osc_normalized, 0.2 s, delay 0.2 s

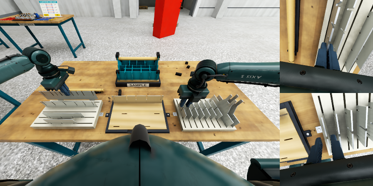R 397 -232 98, 0 0 -100, 0 -100 0, 20. L 461 393 118, 0 0 -100, -100 0 0, 2. Base. Head 0 48. Camera 108 0 507, 67 0 -74, 0 -100 0

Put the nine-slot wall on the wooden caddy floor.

[0.000, 0.000, 0.000, 0.000, 0.000, 0.000, 0.63, -0.046, -0.248, 0.111, 0.000, 0.000, 0.000, 0.99, 0.000, 0.000, 0.000, 0.000, 0.000]
